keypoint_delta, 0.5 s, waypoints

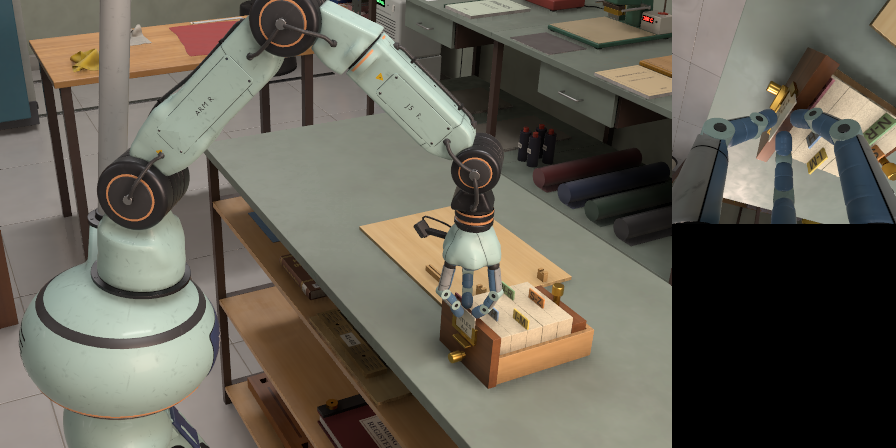R 216 784 1208, 1 100 0, 90 -1 43, 16, tips 0 -16 147, 14 8 147, -14 8 147. Base. Camera 898, 0 47 89, 100 0 0

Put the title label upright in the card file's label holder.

R505440449451500477548498523t500473500i524513500m476513500 B500500500
